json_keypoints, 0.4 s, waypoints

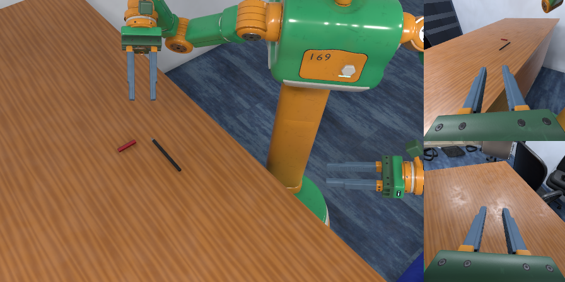R 267 -394 252, 84 13 -53, 22 -97 10, 30. L 336 13 132, -10 -96 -25, -99 10 -2, 30. Camera 887 -200 894, -63 -5 -78, -10 99 2
{"right": {"points": [166.8, -409.9, 315.2, 261.9, -369.2, 249.3, 273.0, -418.2, 254.3]}, "left": {"points": [347.2, 128.7, 162.1, 310.7, 15.7, 131.8, 360.5, 10.5, 132.5]}}

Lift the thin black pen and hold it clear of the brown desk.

{"right": {"points": [138.1, -439.6, 223.5, 194.0, -392.0, 125.3, 218.6, -435.7, 131.0]}, "left": {"points": [303.8, 41.3, 185.2, 289.1, -61.8, 120.5, 335.2, -67.9, 139.1]}}
